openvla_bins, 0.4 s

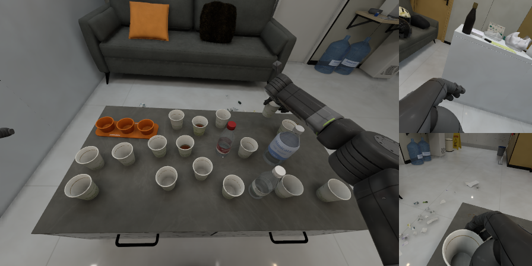R 360 -143 702, -8 13 99, 100 2 8, 60, tips 15 7 125, 21 83 125, 4 83 125, -12 77 122, -27 79 109. L -372 16 216, -37 -26 89, 91 -27 30, 96, tips 15 12 123, 21 -106 124, 4 -106 125, -13 -107 122, -28 -104 102. Base. Camera 1030, 8 -63 -78

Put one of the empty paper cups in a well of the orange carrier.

130 111 107 128 128 128 119 128 129 128 128 128 128 128 127 128 128 127 128 128 128 128 128 128 128 128 128 128 255 128 128 128 128 128 128 128 128 128 128 128 128 128 128 128 128 128 128
